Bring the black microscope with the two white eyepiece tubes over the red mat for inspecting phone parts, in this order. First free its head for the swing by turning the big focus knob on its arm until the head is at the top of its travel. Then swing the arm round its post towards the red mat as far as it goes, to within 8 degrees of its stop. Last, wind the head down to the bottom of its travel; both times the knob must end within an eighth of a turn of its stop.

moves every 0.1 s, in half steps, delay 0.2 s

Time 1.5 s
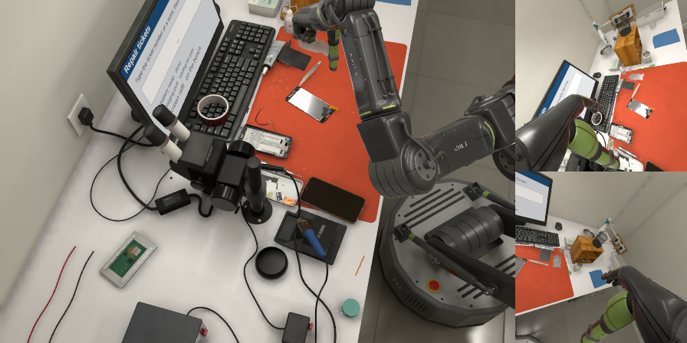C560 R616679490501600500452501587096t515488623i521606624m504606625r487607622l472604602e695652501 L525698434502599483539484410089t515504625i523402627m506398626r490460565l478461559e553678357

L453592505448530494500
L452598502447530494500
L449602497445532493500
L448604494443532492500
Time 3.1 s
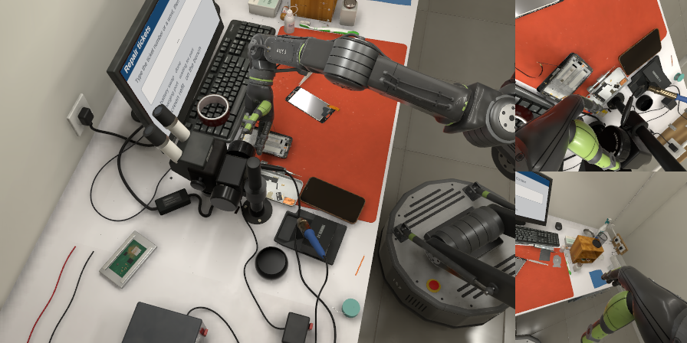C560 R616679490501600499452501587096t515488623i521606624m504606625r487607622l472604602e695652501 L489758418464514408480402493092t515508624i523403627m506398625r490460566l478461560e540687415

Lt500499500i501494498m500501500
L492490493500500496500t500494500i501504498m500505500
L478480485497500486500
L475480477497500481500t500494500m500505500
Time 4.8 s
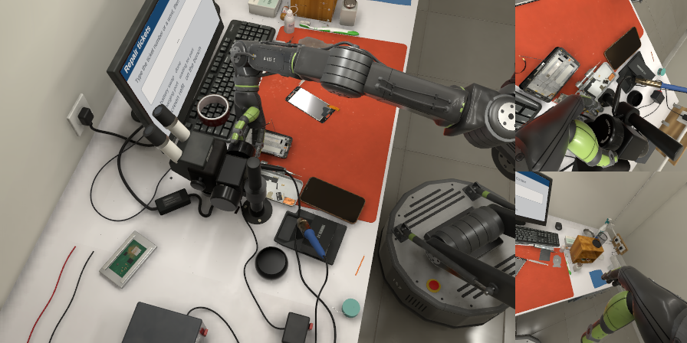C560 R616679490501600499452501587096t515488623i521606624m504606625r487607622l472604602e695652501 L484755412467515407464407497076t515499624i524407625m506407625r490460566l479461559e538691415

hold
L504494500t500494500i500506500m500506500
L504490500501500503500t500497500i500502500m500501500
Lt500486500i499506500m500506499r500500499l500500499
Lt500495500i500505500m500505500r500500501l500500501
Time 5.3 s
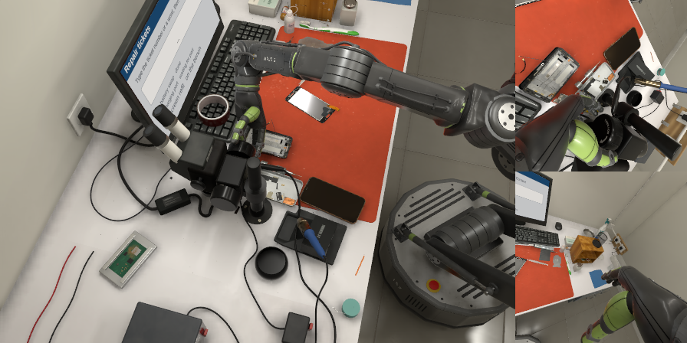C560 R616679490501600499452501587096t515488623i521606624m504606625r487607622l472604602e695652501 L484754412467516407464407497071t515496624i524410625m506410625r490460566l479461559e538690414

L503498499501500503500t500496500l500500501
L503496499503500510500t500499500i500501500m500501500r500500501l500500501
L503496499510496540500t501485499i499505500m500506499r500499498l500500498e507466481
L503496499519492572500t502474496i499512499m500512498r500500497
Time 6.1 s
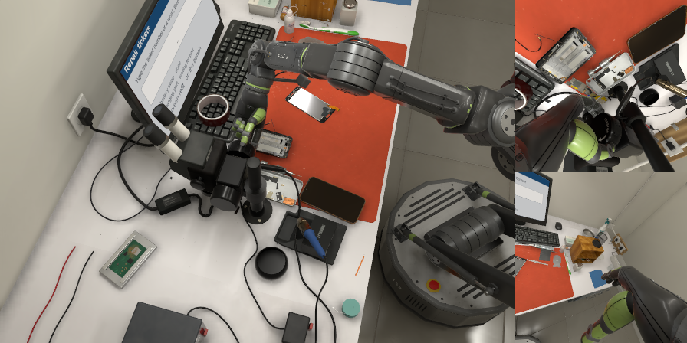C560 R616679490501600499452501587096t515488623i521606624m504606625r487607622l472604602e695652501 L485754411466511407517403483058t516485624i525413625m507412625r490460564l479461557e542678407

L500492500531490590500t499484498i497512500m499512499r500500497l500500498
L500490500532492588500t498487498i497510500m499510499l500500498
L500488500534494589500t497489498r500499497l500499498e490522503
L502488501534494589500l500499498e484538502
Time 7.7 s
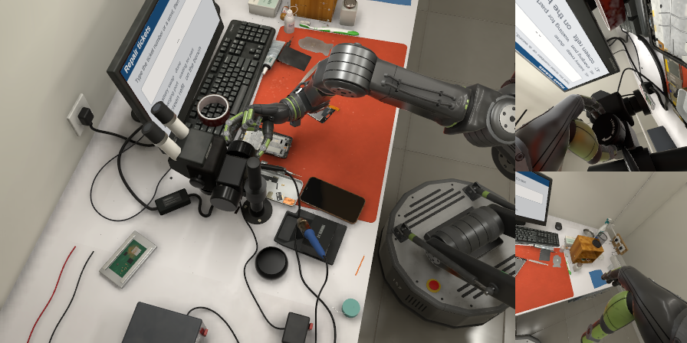C560 R616679490501600499452501587096t515488623i521606624m504606625r487607622l472604602e695652501 L484755412460509409590520462063t517491625i525414625m507414625r490458556l478458551e539687412

L502498501474498429500t498509500i499496500r500501503l500501503
L504496501467500416500t498505500r500501507l501502506
L503494499465504415500i499500500l501501504
L503496499465506415500t499499500l500500503
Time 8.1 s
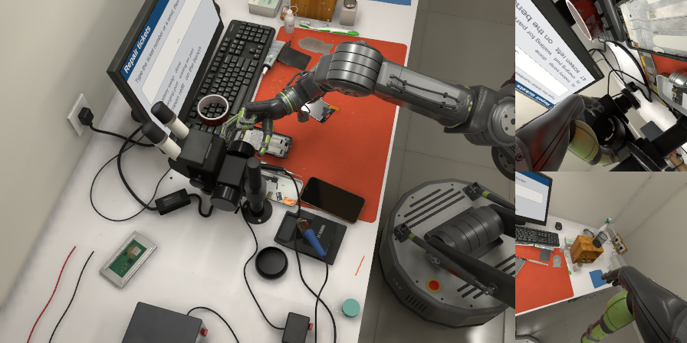C560 R616679490501600499452501587096t515488623i521606624m504606625r487607622l472604602e695652501 L484755412465510407589473463078t516500625i524407625m507408625r490459560l478460554e541680407

L503496499468506414500r500500502l500500502
L503496499469508415500r500500502
L504494500469510415500t500499500r500500502
L505494498470512413500l501500501
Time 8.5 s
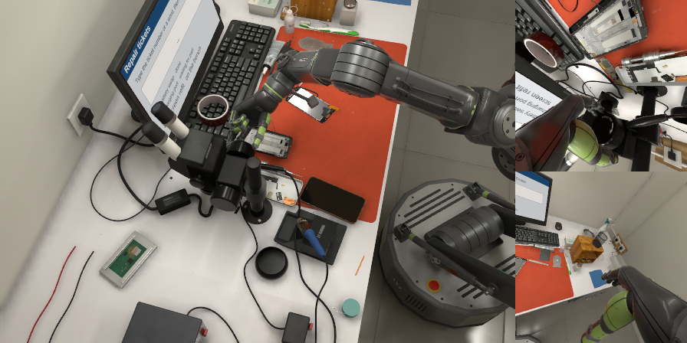C560 R616679490501600499452501587096t515488623i521606624m504606625r487607622l472604602e695652501 L484755412466510406551418474077t515500625i524407625m507407625r490459564l478461558e541678404

L505496498473512412500
L505496498475510411500
L503494497479510416500
L503496497488506448500
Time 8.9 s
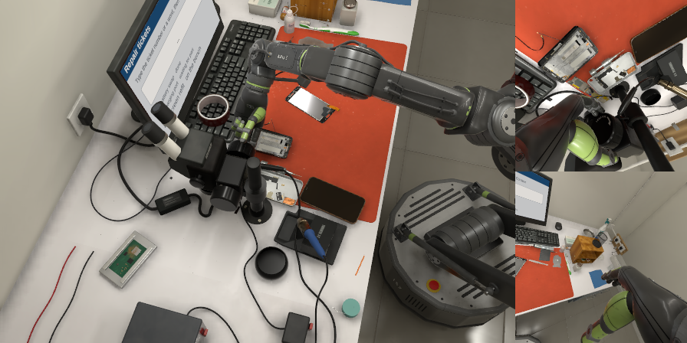C560 R616679490501600499452501587096t515488623i521606624m504606625r487607622l472604602e695652501 L485754412466513407487401491076t515499625i524407625m507407625r490459566l479461559e539686410

L503496499497502481500
hold
hold
L501500496499504502500t500496500i500506500m500506500
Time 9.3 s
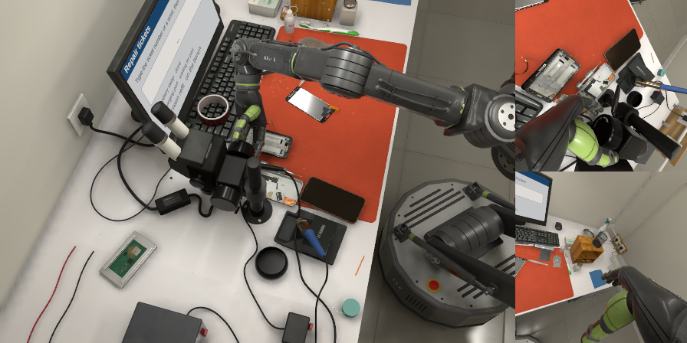C560 R616679490501600499452501587096t515488623i521606624m504606625r487607622l472604602e695652501 L485754412467517407463407496076t515499625i524407625m507407625r490459566l479461559e538691414

L498502495499508502500t500490500i500511500m500511500
L500500496499506502500t500490500
Lt500494500i500502500m500503500
L501496498501500503500t500485499i499506500m499506499r500500498l500500498
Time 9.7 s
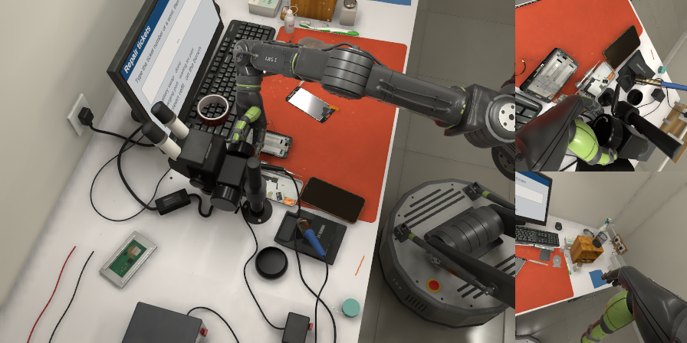C560 R616679490501600499452501587096t515488623i521606624m504606625r487607622l472604602e695652501 L484755411464516408464407498062t515492625i524415625m507415626r490459566l479461559e538690413

L501496498503500510500t501473496i499512499m499512497r500500497
L501496498511496543500t502471496i499514499m499514497l501500497
L501498498521490577500t502470494i499518498m500518496r500500497
L499498497528488591500t501473495i498517498m500517497r500500497l501499498
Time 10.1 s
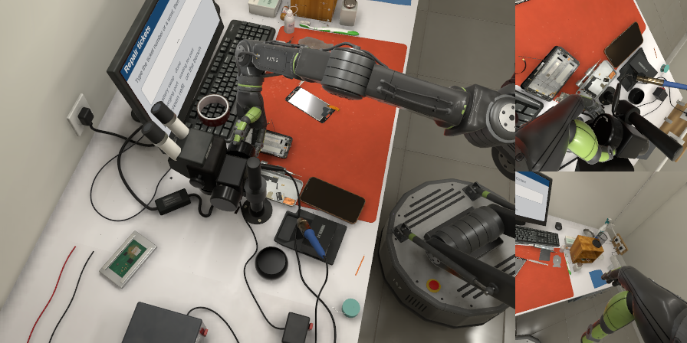C560 R616679490501600499452501587096t515488623i521606624m504606625r487607622l472604602e695652501 L484755411463514408478403495059t516489625i524415625m506414625r490459563l479461557e538687410

L499496497531488594500t501476496i498516498m500516497l500500498
L498496499534488593500t500479497i498513499m499514498r500500497l500500498
L498494499536488594500t500482498i498512499m499513499l500500498
L498494499538490595500t500484498i498511499m499511499r500499497l500499498
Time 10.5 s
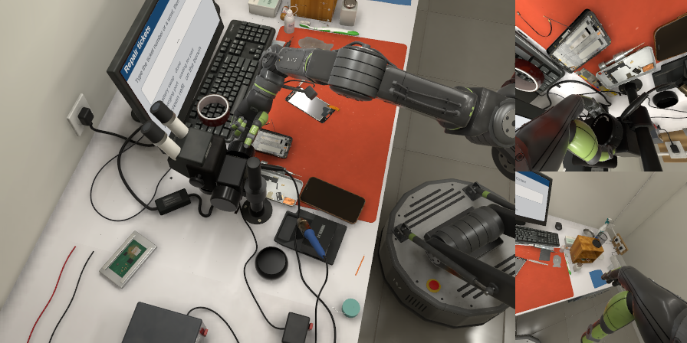C560 R616679490501600499452501587096t515488623i521606624m504606625r487607622l472604602e695652501 L484755411464509407544414474059t516489625i525416625m507415625r490459560l479460554e541679403

L498494499538492593500t500486499l500499498
L501492498538494593500i498510500r500499498l500499498
L501492498539496595500t499486499i498509500m500510499r500499498
L503494499535498596500l500499499
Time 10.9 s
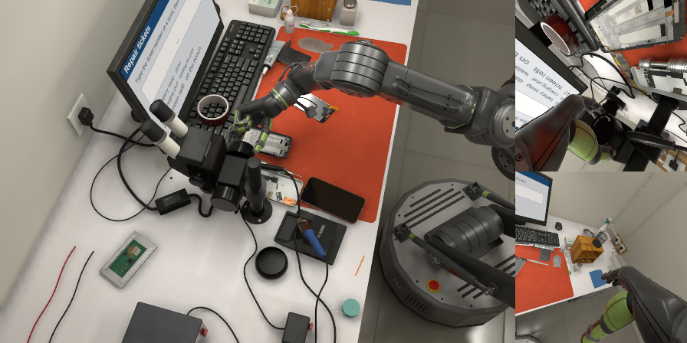C560 R616679490501600499452501587096t515488623i521606624m504606625r487607622l472604602e695652501 L484756411464511408588471462059t517490625i524416625m506415625r490459557l478459552e541679406

L504494500529500589500t498484498r499499499
L505494498518500557500t498482498r499499499
L503494497506500522500i499509499
hold
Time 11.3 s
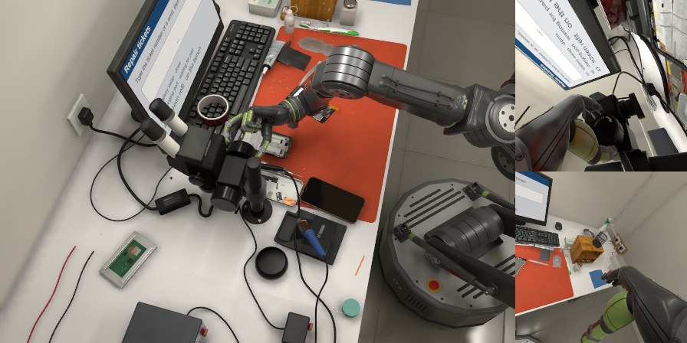C560 R616679490501600499452501587096t515488623i521606624m504606625r487607622l472604602e695652501 L483756412458508410587532462059t516491625i524417626m507416625r490458556l478458551e538690413

hold
L503494499t499487499i499506499m500507499
L503494499500500500500t499496500i499502500m500502500
L503494499499500497500t500501500i500499500m500499500
L503494499497500490500t499503500i500496500m500496500
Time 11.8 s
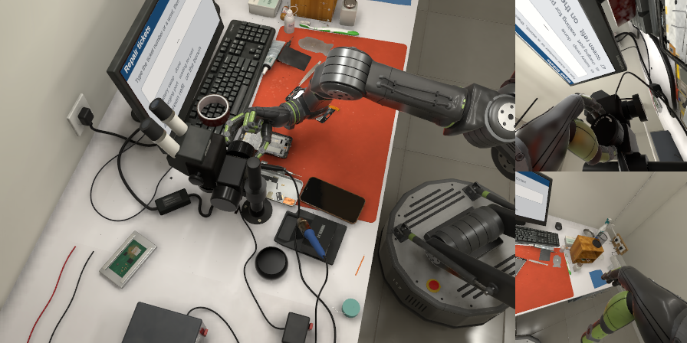C560 R616679490501600499452501587096t515488623i521606624m504606625r487607622l472604602e695652501 L483756412458507409586534463059t517491625i525417625m507416625r490457556l478458551e538691413

L502494501487500458500t499504500i500495500m500494500e509462484
L502496501474500425500t498507500i499491500m500492500r500501504l500502504
L504496501466500411500t499505500i499494500m499495500r500501503l500501503
L503498499463502410500r500502507l501502506
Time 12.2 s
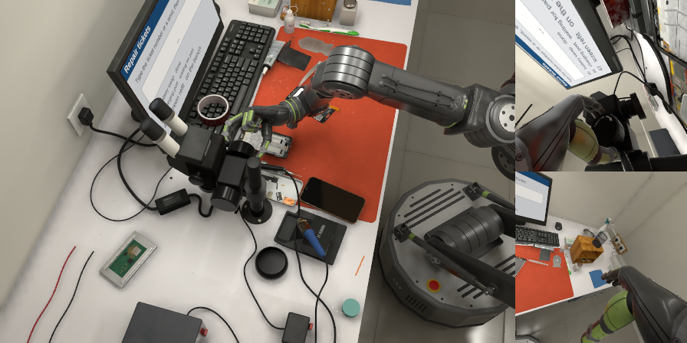C560 R616679490501600499452501587096t515488623i521606624m504606625r487607622l472604602e695652501 L483755412460509409591511461068t516495625i525413626m507412625r490457556l478458551e540683410

L502496501461506409500r500501504l501500503
L502496501462508407500l500500503
L504496501464510408500r500500502l500500502
L504494500465512411500r500500502
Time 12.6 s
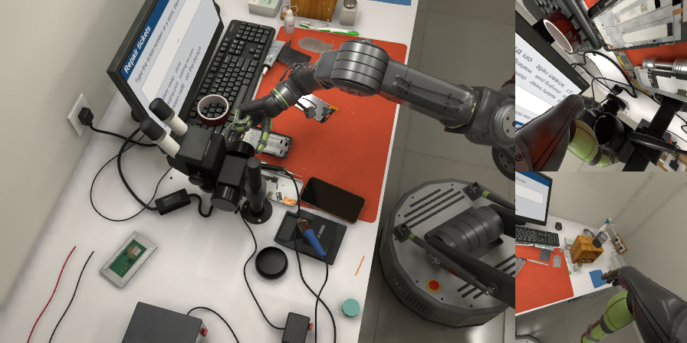C560 R616679490501600499452501587096t515488623i521606624m504606625r487607622l472604602e695652501 L484755412464509407573441466076t516499625i524408626m506408625r490459562l478460557e542677405

L505496498467514409500r500500502
L505496498468514408500r500500502l501500501
L504496495469512406500
L502496494473510412500
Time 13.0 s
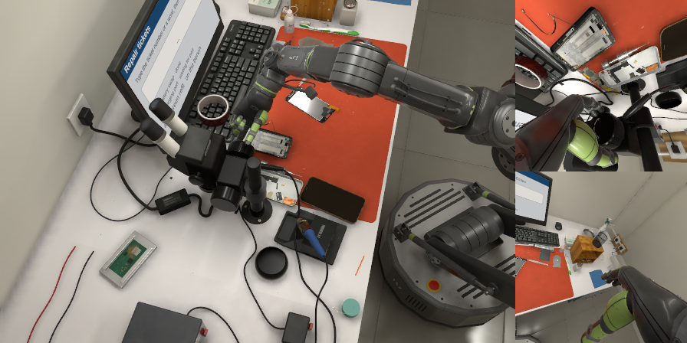C560 R616679490501600499452501587096t515488623i521606624m504606625r487607622l472604602e695652501 L484755412463511408515403483076t515499625i524408626m506408625r490459564l478460558e540682407

L501496496485506445500l500501501
L503496499496504479500
hold
hold
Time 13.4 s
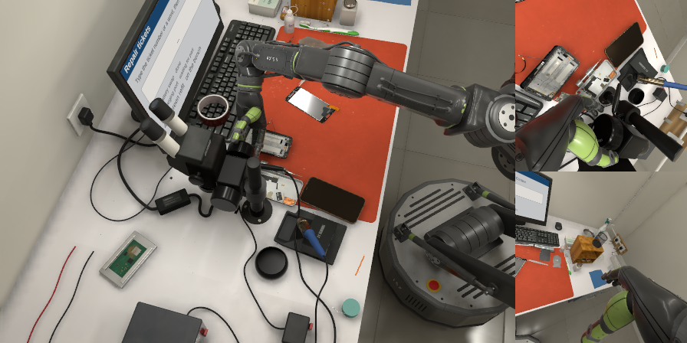C560 R616679490501600499452501587096t515488623i521606624m504606625r487607622l472604602e695652501 L484755412464516408464407498076t515499625i524408626m506408625r490459566l479461559e538690413

hold
hold
hold
L500496500
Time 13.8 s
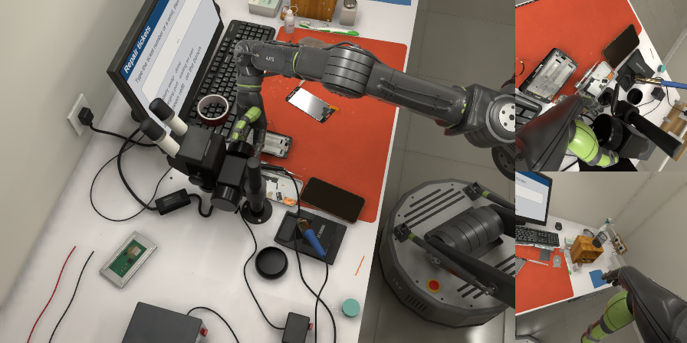C560 R616679490501600499452501587096t515488623i521606624m504606625r487607622l472604602e695652501 L484755411463516408463407499076t515499625i524408626m506408625r490459566l478461560e538690413

hold
hold
hold
L501496498500496500500t499489500i500511500m500511500
